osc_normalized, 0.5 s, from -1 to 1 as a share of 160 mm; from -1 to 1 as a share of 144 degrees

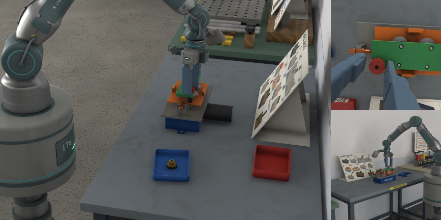R 538 218 147, -1 -1 -100, 19 98 -1, 39. Base. Camera 867 -1450 941, -22 86 -46, 97 25 2

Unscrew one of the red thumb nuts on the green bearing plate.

[0.069, -0.084, 0.000, -0.001, 0.000, -0.441, 0.12, 0.000, 0.000, 0.000]
